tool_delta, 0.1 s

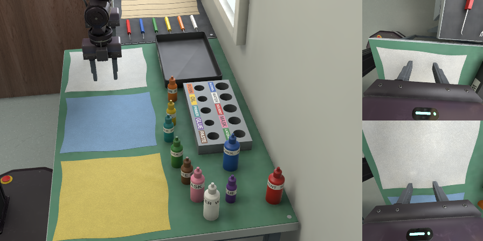R -236 769 1201, -1 100 0, 99 1 13, 50. L -262 770 1402, 0 100 0, 99 0 12, 50. Base. Camera 1610, 0 62 79, 100 1 0

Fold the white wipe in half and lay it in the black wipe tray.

R501500516500500500500 L501500515500500500498 B500500500
